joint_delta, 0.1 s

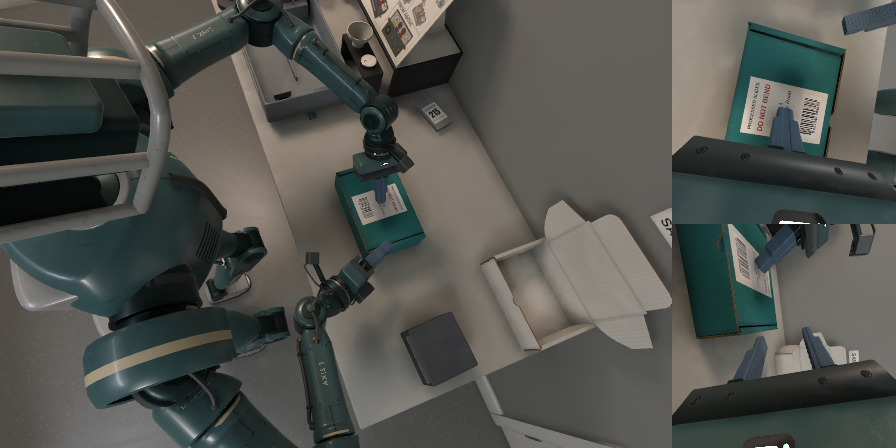R joints 64 61 -107 136 -34 -58 11, 438 -130 927, 90 38 -21, 19 9 98, 50. L joints 88 27 -100 86 107 -55 -39, 498 5 890, -2 -49 -87, -100 2 1, 0. Torso joints 371. Base. Camera 224 -282 1682, 18 30 -94, 94 -34 7

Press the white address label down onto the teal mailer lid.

R518554504485489598524500 L491499497498496503497500 B500500500
